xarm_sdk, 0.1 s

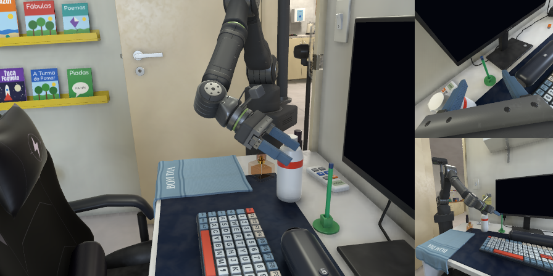R 588 408 179, -22 83 -50, 97 25 -1, 80. Camera 1224 712 464, -71 -62 -33, -64 77 -5
arm.set_servo_cartesian([587.8, 408.0, 179.2, -179.4, -59.7, 104.2])
arm.set_gripper_position(616)

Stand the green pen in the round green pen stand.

arm.set_servo_cartesian([588.5, 406.6, 181.8, -179.3, -59.7, 104.2])
